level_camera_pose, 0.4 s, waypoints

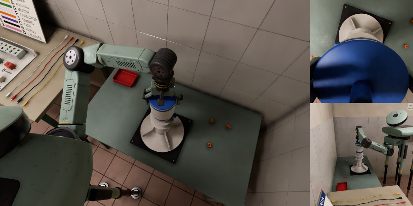R 15 648 353, 0 100 0, 99 0 -13, 120. Base. Camera 1029, -3 88 47, 100 3 0
R504662338500600500599500487120 B500500500

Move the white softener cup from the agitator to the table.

R504664338500600500599500487120
